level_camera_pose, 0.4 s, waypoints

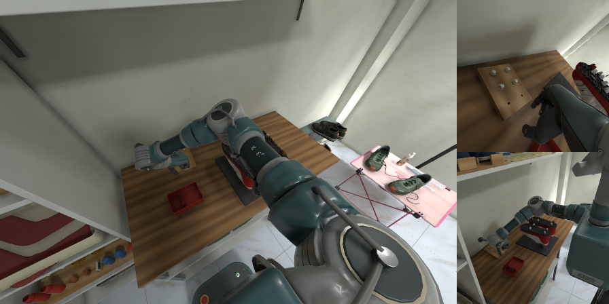R -225 601 414, 1 100 0, 62 0 78, 23, tips 15 20 125, 15 74 126, 6 43 73, -10 41 64, -22 40 58. Base. Head -30 49. Camera 676, 0 76 65, 100 0 0
R444650354501600500562500578023t500500500i500500500m500500500r500500500l500500500 B500500500 E500500

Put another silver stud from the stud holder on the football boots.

R443652380500600500519500598023m500500501r500499502l501499502
